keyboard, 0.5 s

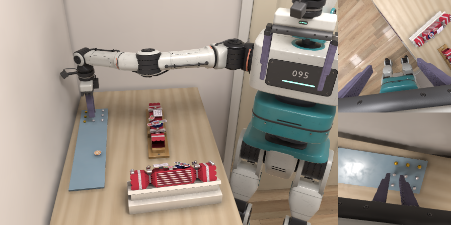R -335 801 1209, 0 100 0, -13 0 99, 26. L 304 397 748, 0 100 0, -91 0 42, 128. Base. Camera 856, 0 55 83, 100 0 0

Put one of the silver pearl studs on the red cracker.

R> d1 f23 s2
